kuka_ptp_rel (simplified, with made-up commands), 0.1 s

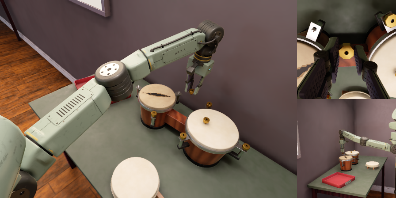R joints 24 101 78 36 -87 -106 -25, 736 -457 225, 0 0 -100, -58 -82 0, 24. Torso joints 617. Base. Camera 122 -303 697, 74 4 -68, 12 -99 7

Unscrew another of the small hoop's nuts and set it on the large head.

PTP_REL {A1 1.48, A2 -0.09, A3 -0.48, A4 0.96, A5 0.01, A6 -0.21, A7 -3.97}
GRIP(18.0)
